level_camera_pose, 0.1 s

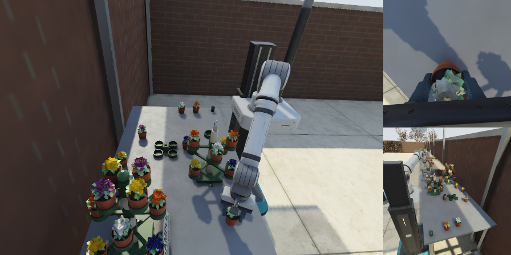R 207 689 446, 0 100 0, -94 0 34, 53. Base. Camera 1506, 4 55 83, 100 -7 0
R552672362500600500406500534053 B500500500

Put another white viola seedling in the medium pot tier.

R552660366500600500405500532051
